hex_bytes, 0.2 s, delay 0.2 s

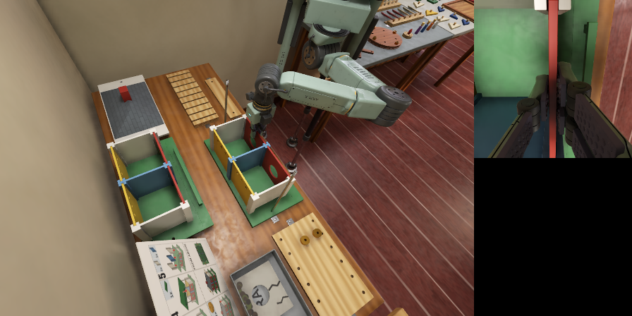R 119 660 538, -1 100 1, 88 0 47, 7. Base. Camera 771, 6 84 54, 100 -7 0

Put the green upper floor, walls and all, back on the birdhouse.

800800800800800800C88800800800
